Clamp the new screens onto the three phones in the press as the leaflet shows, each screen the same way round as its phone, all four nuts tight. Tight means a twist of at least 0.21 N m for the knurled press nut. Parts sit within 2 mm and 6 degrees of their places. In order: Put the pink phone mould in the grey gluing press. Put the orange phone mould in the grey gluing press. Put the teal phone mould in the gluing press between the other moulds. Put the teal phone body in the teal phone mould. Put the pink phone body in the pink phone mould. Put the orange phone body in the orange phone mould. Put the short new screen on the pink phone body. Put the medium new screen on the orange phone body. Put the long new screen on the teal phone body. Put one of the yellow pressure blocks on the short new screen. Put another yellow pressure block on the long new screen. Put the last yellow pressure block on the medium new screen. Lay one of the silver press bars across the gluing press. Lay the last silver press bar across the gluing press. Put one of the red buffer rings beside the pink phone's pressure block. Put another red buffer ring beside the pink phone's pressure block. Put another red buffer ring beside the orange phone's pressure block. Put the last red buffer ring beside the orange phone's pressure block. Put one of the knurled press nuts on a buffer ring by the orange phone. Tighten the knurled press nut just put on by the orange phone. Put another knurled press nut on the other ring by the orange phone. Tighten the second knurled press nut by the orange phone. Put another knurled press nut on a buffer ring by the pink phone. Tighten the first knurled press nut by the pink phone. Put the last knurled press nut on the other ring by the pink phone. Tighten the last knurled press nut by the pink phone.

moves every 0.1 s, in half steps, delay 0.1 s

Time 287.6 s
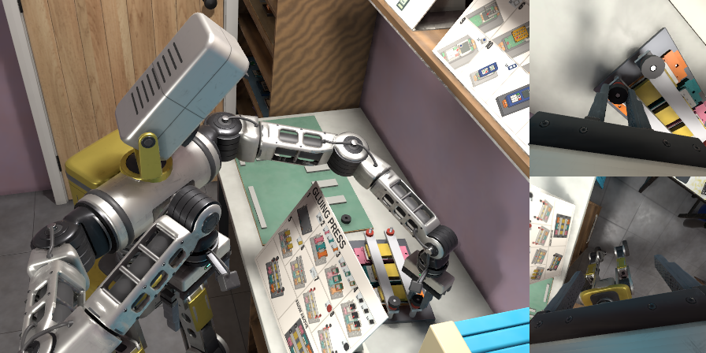C541 R483703394500600500441500420110e438680348 L611788462500600500443500582027e560710509

L498498499499612502500
L498498499499612502500
L498498499500614500500
L498498499500598500509
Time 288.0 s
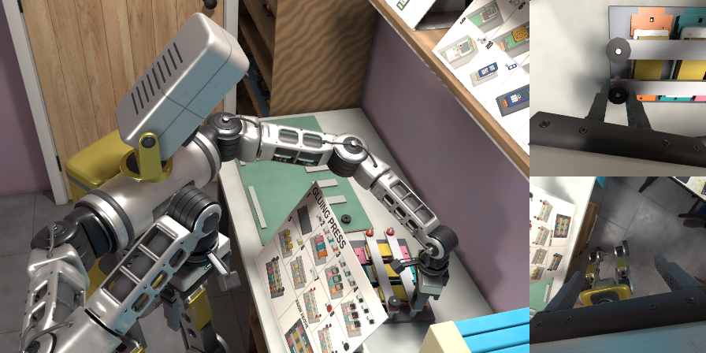C541 R483702394500600500440500420110e438680348 L611788462500600500522500598027e560711509

L500498500500520500500
L500498500500436500500e500492500
L500500500500396500500
L500500500500388500500
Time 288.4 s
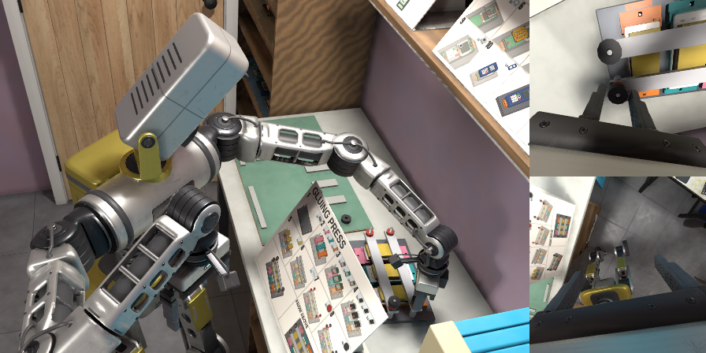C541 R483703394500600500441501420110e438680348 L611787462500600500519500598036e560711509

L500500500500386500500
L499500502500386500500
L500500500500388500500
L500500500500388500500
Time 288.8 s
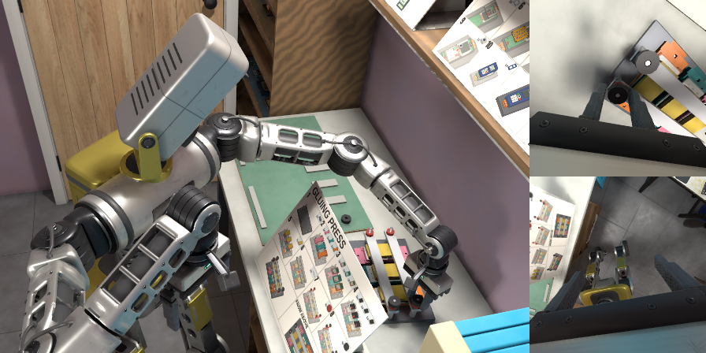C541 R483702394500600500441501420110e438680348 L611787462500600500439500580036e560710509

L500500500500388500500
L500500500500388500500e501492498
L500500500500388500500
L500500500500386500500
